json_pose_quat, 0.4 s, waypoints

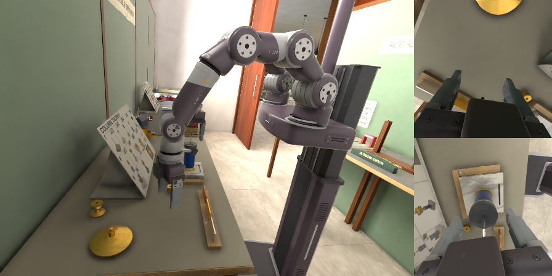R 453 18 185, 1 0 -100, -97 -25 -1, 78. L 483 333 100, 0 -1 -100, 60 -80 0, 76. Base. Camera 389 859 484, -1 -94 -33, -99 -3 11
{"right": {"position": [0.453, 0.018, 0.185], "rotation": [0.002, -0.792, 0.611, -0.002], "gripper": 0.078}, "left": {"position": [0.483, 0.333, 0.100], "rotation": [0.002, 0.948, 0.319, -0.002], "gripper": 0.076}, "base": [0.000, 0.000, 0.000]}

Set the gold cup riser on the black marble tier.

{"right": {"position": [0.486, -0.140, 0.201], "rotation": [0.000, -0.895, 0.446, -0.003]}}
